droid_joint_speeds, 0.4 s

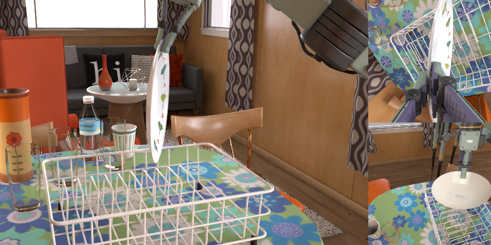R joints 1 119 68 63 -88 -112 -128, 736 -329 1138, 35 -3 -94, -83 45 -33, 3. Torso joints 572. Camera 1006 504 1200, -35 -90 -26, -93 36 1

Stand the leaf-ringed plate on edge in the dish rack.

[-0.08, -0.02, -0.02, 0.07, 0.02, -0.05, -0.89, 1.00, 0.003]
